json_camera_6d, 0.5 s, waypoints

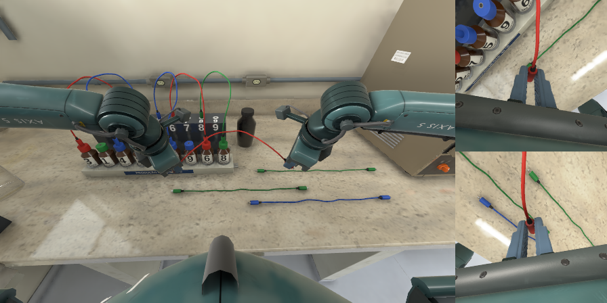R 175 29 426, -6 48 88, 51 -74 44, 12. L -143 39 418, 7 47 88, 58 70 -42, 12. Base. Camera 462, 0 -75 -66
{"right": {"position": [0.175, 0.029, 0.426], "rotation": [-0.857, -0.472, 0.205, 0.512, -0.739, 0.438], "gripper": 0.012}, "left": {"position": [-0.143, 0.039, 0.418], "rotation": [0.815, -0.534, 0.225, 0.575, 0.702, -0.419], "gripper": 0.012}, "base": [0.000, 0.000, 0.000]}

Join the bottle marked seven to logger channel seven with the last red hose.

{"right": {"position": [0.006, -0.029, 0.432], "rotation": [-0.519, -0.854, -0.039, 0.808, -0.505, 0.302], "gripper": 0.000}, "left": {"position": [-0.233, -0.011, 0.433], "rotation": [0.469, -0.883, -0.017, 0.845, 0.454, -0.281], "gripper": 0.000}, "base": [0.000, 0.000, 0.000]}
